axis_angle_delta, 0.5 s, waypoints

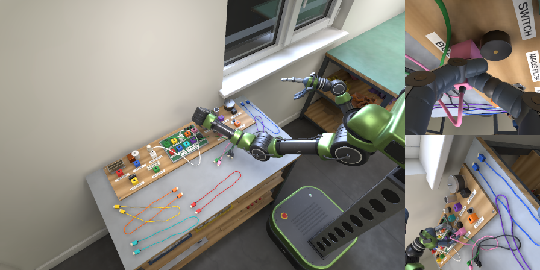R 562 -70 1025, 69 37 -62, -44 -46 -77, 126, tips 0 -75 145, 12 74 146, -12 74 146. L 661 347 853, -27 -40 -88, 85 -53 -2, 0, tips 0 3 140, 12 5 140, -12 -19 148. Base. Camera -53 923 1995, 51 -33 -79, -56 -83 -2

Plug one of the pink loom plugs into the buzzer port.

right position: 0.1 0.0 0.0; thumb: 0.0 0.0 0.0; index: 0.0 0.0 0.0; middle: 0.0 -0.1 0.0
left position: -0.1 -0.3 -1.0; rotation: 1.00 0.00 -0.04 8.5; thumb: 0.0 -2.5 -1.7; index: 0.0 1.5 -1.0; middle: 0.0 3.9 -2.0
base: 0.0 0.0 0.0
